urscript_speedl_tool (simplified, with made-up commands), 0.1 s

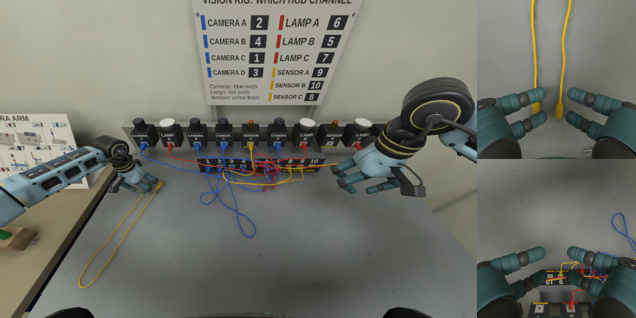R 289 340 220, -1 100 0, -100 -1 0, 25, tips 19 -21 109, 19 21 109, -19 21 109, -19 -20 109. L -379 546 348, 1 100 -1, -98 1 20, 25, tips 19 21 109, 19 -20 109, -19 -20 109, -19 20 109. Base. Head 0 47. Camera 574, 0 73 68, 100 0 0

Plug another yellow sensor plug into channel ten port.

right: speedl(in_tool([0.003, 0.001, -0.001, 0.00, 0.00, 0.00]), a=5)
right: rq_move(198)
right: set_thumb([0.000, 0.000, 0.000])
right: set_index([0.000, 0.000, 0.000])
right: set_middle([0.000, 0.000, 0.000])
right: set_ring([0.000, 0.000, 0.000])
left: speedl(in_tool([-0.003, 0.005, 0.004, 0.00, 0.00, 0.00]), a=5)
left: rq_move(199)
left: set_thumb([0.000, 0.000, 0.000])
left: set_index([0.000, 0.000, 0.000])
left: set_middle([0.000, 0.000, 0.000])
left: set_ring([0.000, 0.000, 0.000])
set_base([0.000, 0.000, 0.00])
set_head([0.00, 0.00])
